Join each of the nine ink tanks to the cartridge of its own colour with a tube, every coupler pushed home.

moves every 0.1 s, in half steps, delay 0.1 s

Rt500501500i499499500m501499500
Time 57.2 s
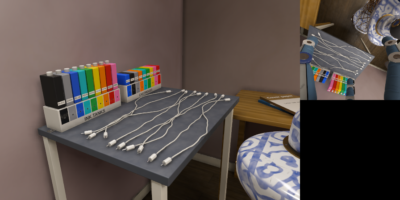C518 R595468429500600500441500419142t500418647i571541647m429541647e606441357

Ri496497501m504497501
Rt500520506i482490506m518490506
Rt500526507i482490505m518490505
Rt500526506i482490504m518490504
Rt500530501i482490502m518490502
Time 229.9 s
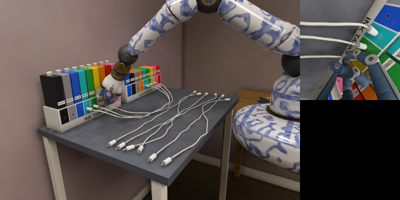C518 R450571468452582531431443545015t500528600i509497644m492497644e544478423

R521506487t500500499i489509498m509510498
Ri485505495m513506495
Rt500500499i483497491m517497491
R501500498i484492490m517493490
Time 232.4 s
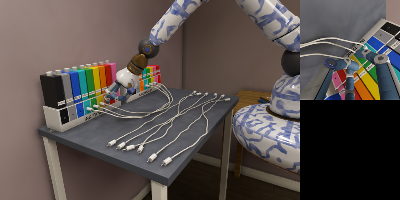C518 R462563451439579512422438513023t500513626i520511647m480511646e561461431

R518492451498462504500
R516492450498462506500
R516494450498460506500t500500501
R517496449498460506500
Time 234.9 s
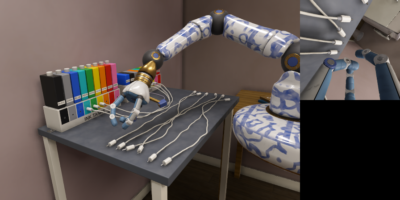C518 R477568403460569440463428442019t500512629i518510647m482510647e567495479

Rt500500501
Rt500501498
hold
Rt500500497
hold
Rt500500499
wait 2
R498522499
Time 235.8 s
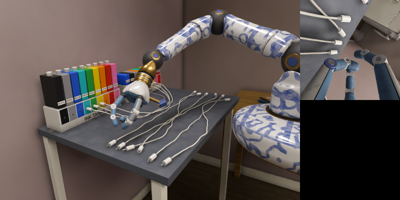C518 R477568403460569440463428442018t500512626i517509647m483510647e567495479

R496548500t500500501
R496562500
R498562499
R500552500t500500501
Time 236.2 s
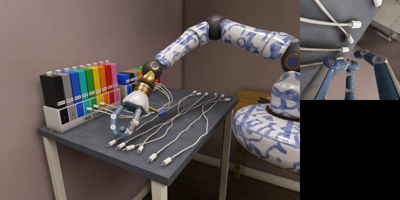C518 R476579403460569439463428442018t500512627i517509647m483510647e564502479

R499540502
R500520500t500499502
hold
Rt500498502
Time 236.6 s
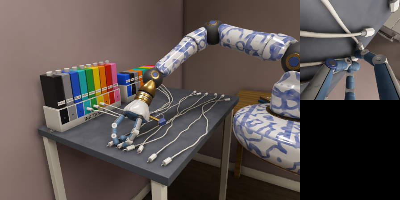C518 R476584404460569440463428441019t500514627i517509647m483510647e563504479

Rt500499500
Rt500499499
hold
Rt500498500
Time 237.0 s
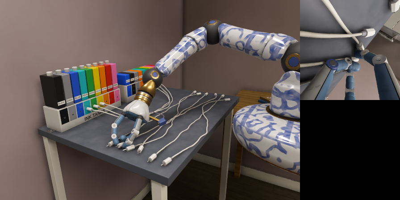C518 R476584404460570440463428441019t500514625i517509647m483510647e563504479

hold
Ri498499500m502499500
Ri491495498m509495499
Ri490495499m509495499
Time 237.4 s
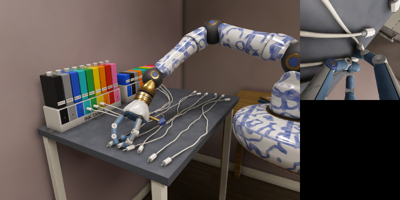C518 R476584404460570440463428441015t500514625i514508647m486508647e563504479

Rt500498502i490494498m510494498
Ri489494497m511494496
Rt500498502i488493495m512494495
Rt500498502i488494495
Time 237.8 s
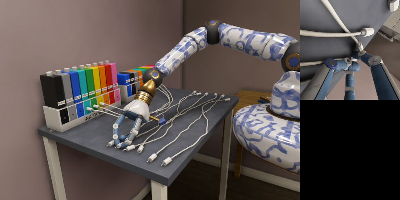C518 R476584404460569440463428442011t500514626i512506648m488506648e563504479

Rm512495495
Rt500498503
hold
hold
Rt500500499
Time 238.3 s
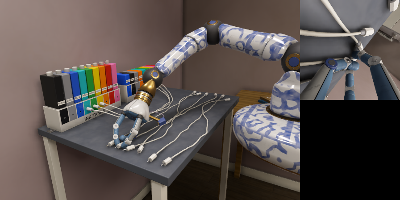C518 R476583404460569440463427442010t500513628i512506648m488506648e563504479

Rt500500498i488494494
Rt500502496
Rt500513487
Rt500513486
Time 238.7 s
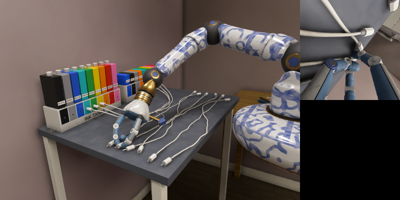C518 R476584404460569440463427442012t500515624i512506648m488506648e563505480

R500508500501498498500t500510488
Rt500504493
Rt500501495
Rt500501496
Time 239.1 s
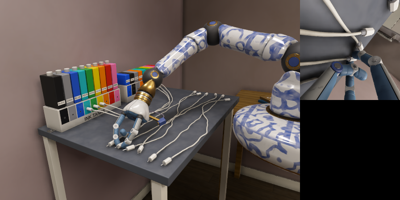C518 R476584404460569439464427442020t500527609i512507649m488506648e563505480

Rt500500495
Rt500500495
Rt500500496
hold
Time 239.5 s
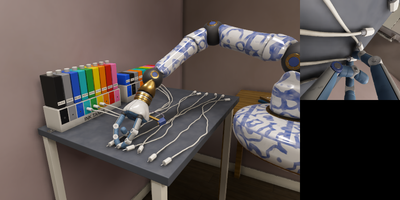C518 R476584404460569439464427442021t500528602i512507649m488506648e563505480

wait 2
R501504498
R500484500501506498500
R497460501503514499500
R496444505503524497500i488497495
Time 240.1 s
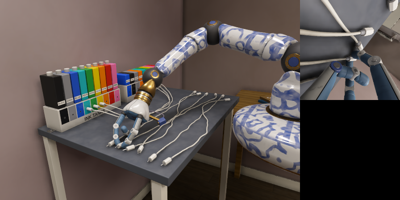C518 R476583404460569440462428442019t500528602i512504648m488504648e563503479

R492446508504530495500m512499496
R488452514503534497500i488499495
R483458519503536497500t500500499
R479464524503536497500m512499495
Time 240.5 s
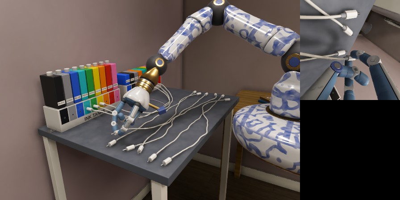C518 R473570406448571453448430451019t500528602i512503648m488503648e565479467

R474468526503536497500t500500501
R473474530502536494500
R472478532502538494500
R469484533503538497500
